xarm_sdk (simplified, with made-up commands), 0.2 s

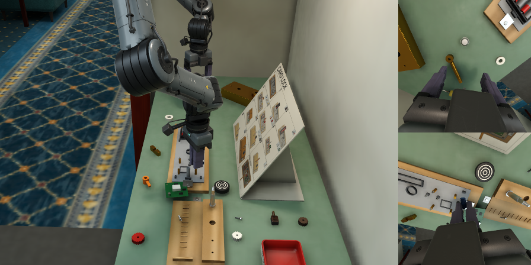R 218 -224 86, 0 0 -100, 47 -88 0, 11. L 210 246 132, 0 0 -100, -87 -50 0, 77. Base. Camera 230 -1237 849, -1 84 -54, 100 2 2
right.set_servo_cartesian([217.6, -224.0, 85.7, 179.9, -0.1, 28.3])
right.set_gripper_position(97)
left.set_servo_cartesian([209.8, 245.8, 131.8, 180.0, -0.1, -60.1])
left.set_gripper_position(699)
base.move(0.0, 0.0, 0.0)

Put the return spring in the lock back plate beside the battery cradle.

right.set_servo_cartesian([218.4, -174.1, 84.0, 179.9, 0.0, 46.1])
right.set_gripper_position(74)
left.set_servo_cartesian([209.9, 246.0, 131.9, 180.0, -0.1, -60.1])
